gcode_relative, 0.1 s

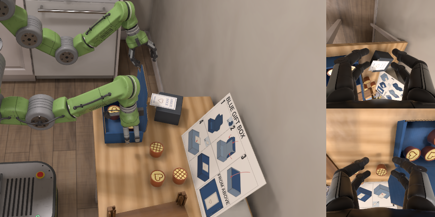R 555 -209 139, 15 2 -99, 0 100 2, 52, tips 19 -34 146, 18 34 146, -18 33 146, -18 -34 146. L 661 179 179, 44 -17 -88, 90 14 42, 51, tips 19 33 146, 18 -34 146, -18 -34 146, -18 34 146. Base. Camera 360 -1131 1264, 22 67 -71, 98 -16 14

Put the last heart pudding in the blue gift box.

T1 G91 G1 X12.0 Y-23.6 Z-1.7
T2 G91 G1 X0.0 Y0.0 Z0.0 A0.0 B0.0 C0.0 S51.5
